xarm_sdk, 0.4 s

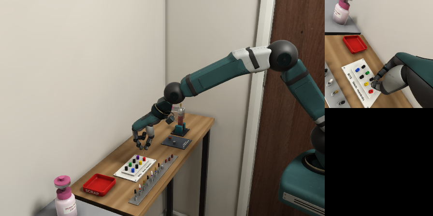R 574 380 93, -1 -1 -100, 82 58 -1, 0, tips 15 39 124, 16 55 125, 7 44 69. Camera -141 1071 661, 62 -69 -39, -74 -67 0
arm.set_servo_cartesian([573.9, 379.6, 93.0, -179.5, 0.1, 125.2])
arm.set_gripper_position(0)
arm.move_thumb(15.2, 38.6, 123.6)
arm.move_index(16.2, 55.4, 124.9)
arm.move_middle(6.5, 43.8, 69.1)

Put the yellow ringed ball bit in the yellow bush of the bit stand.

arm.set_servo_cartesian([581.8, 384.6, 68.2, -179.9, 0.0, 125.2])
arm.move_thumb(15.4, 40.6, 123.0)
arm.move_index(16.6, 54.0, 124.9)
arm.move_middle(6.5, 43.6, 69.4)
